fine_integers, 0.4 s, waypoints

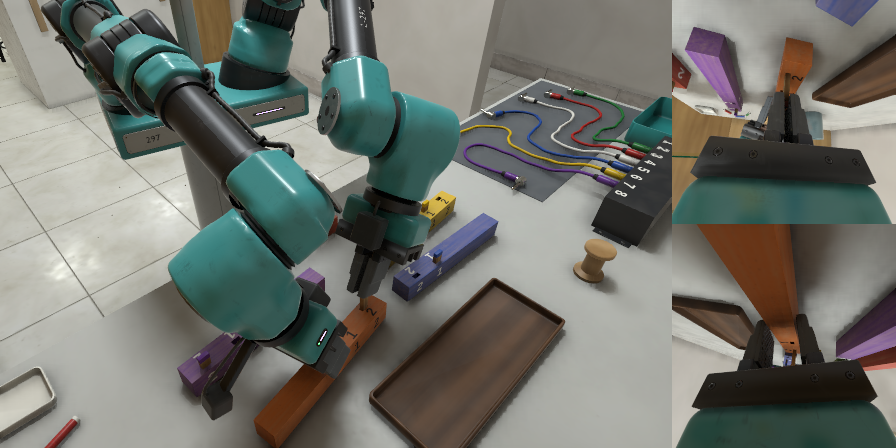R 870 -119 39, 6 45 -89, -89 -37 -25, 31. L 831 -37 77, 21 -44 -87, 92 40 2, 5. Camera 1138 -262 489, -66 39 -64, 50 86 1
87016,-11924,3863,-22882,14423,2664,3104,83132,-3727,7663,14806,22401,-3615,495

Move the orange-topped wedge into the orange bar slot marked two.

87070,-11846,3661,-22883,14374,2678,0,83230,-3687,5787,14806,22408,-3619,0
